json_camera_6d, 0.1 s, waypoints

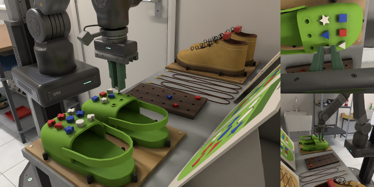R -60 -26 630, 3 89 45, -80 -25 55, 14. Camera 365, -4 -89 -45
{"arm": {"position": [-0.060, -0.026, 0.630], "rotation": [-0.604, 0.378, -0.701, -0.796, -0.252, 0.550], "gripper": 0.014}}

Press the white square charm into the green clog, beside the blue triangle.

{"arm": {"position": [-0.059, -0.010, 0.638], "rotation": [-0.599, 0.375, -0.707, -0.800, -0.247, 0.546], "gripper": 0.000}}
